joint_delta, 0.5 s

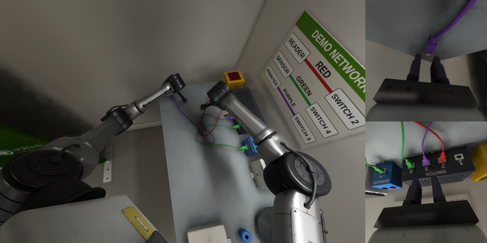R joints 76 -7 -94 62 -131 93 -68, 603 75 146, 40 -33 -85, 64 77 1, 25. L joints 28 32 -24 82 8 -99 91, 550 442 34, 8 50 -86, -98 17 0, 25. Torso joints 382. Base. Head 40 65. Camera 207 39 709, 32 27 -91, 64 -77 0

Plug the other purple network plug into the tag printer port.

R499499500498500500499500 L497498499482497521500475 B500500500 E500500
